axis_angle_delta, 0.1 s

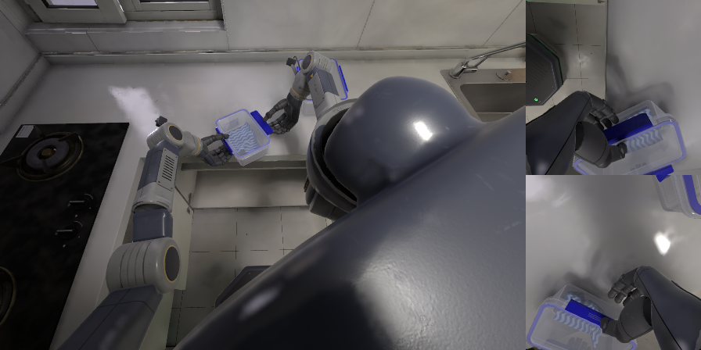R 447 -468 854, 34 85 -41, -15 -38 -91, 32, tips 15 23 125, 21 70 125, 4 70 125, -13 71 121, -27 73 109. L 497 -301 848, -5 -95 -30, -2 -30 95, 32, tips 15 -23 125, 21 -70 125, 4 -71 125, -13 -71 121, -27 -73 110. Camera 78 -50 1453, 34 -36 -87, -72 -69 0

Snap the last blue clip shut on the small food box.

right position: 0.0 0.0 -1.5; rotation: -0.39 0.64 -0.66 0.1; gripper: 3.2; thumb: 0.0 0.0 -0.1; index: 0.0 0.0 0.0; middle: 0.0 0.0 0.0; ring: 0.0 0.0 0.0; little: 0.0 0.0 0.0
left position: -0.1 -0.1 -0.4; rotation: 0.93 0.35 -0.10 0.4; gripper: 1.7; thumb: 0.0 -0.9 -0.1; index: 0.0 0.0 0.0; middle: 0.0 -0.1 0.0; ring: 0.0 0.0 0.0; little: 0.0 0.0 0.0
